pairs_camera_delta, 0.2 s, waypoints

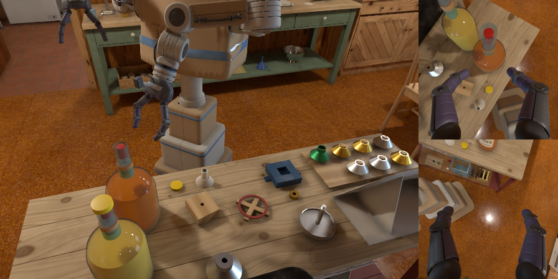R -448 -360 1029, 11 97 24, -86 21 -46, 126, tips 0 -74 146, 0 74 147. L -175 -27 800, -35 91 22, -77 -41 50, 70, tips 0 44 146, 0 -43 146. Base. Camera 1549, 1 -78 -63

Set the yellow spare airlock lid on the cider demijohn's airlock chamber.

R: position x=+0 y=+0 z=+0 rotation rx=+0.0 ry=+0.0 rz=+0.1 | L: position x=+24 y=+18 z=+48 rotation rx=+0.5 ry=+1.3 rz=+0.8 grip=+1 thumb thumb_x=+0 thumb_y=+1 thumb_z=+0 index index_x=+0 index_y=-1 index_z=+0 | base forward=+0 left=+0 turn_left=+0.0
